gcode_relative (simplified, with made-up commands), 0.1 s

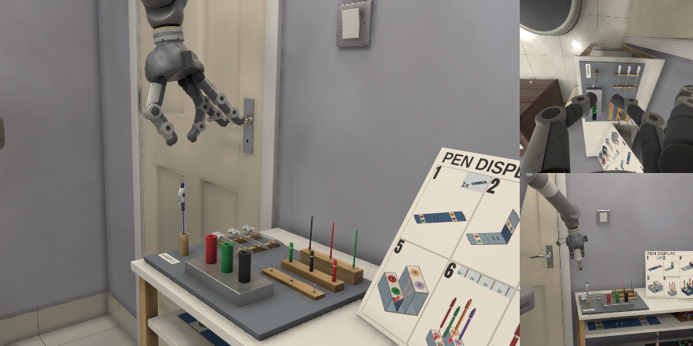R 595 6 1019, 15 -5 -99, 77 63 9, 24, tips 0 -29 176, 30 122 160, 0 19 178, -30 122 160. Base. Camera 746 -931 1118, 1 98 -19, 100 0 3

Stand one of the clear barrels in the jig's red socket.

G91 G1 X0.0 Y0.0 Z0.0 A0.0 B0.0 C0.0 S10.4
M100 (thumb) 0.0 10.3 -2.0
M100 (index) 0.0 -1.5 1.5
M100 (middle) 0.0 -11.6 -4.0
M100 (ring) 0.0 -1.5 1.5
M100 (base) 18.4 0.0 0.0
